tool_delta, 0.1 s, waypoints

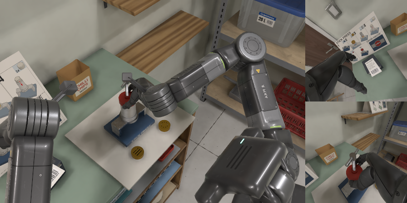R -69 689 607, -58 80 16, 26 0 97, 52, tips 13 13 124, 24 80 125, 6 81 125, -10 42 56, -22 41 51. L -273 560 337, 0 100 0, 87 0 -49, 96, tips 15 12 123, 21 -106 124, 4 -106 125, -13 -107 122, -28 -104 102. Base. Camera 858, 1 76 65, 100 -2 0

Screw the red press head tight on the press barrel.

R501499500484500521486t504525496i499487498m500488497r500501499l501500500 L500500500500500500500 B501501500
